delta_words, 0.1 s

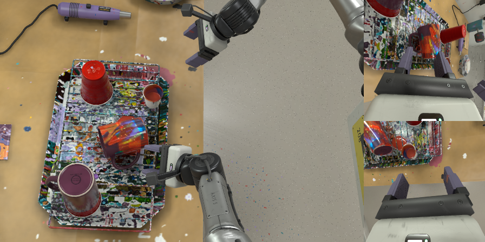R 117 1057 753, -58 82 -3, -6 0 100, 80. L 19 1108 450, -73 56 40, 6 -53 84, 50. Camera 1275, 7 89 45, 100 -8 0

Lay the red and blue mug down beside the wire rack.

R right 0 L right 12 up 12 near 2 tipnear 7 cw 5
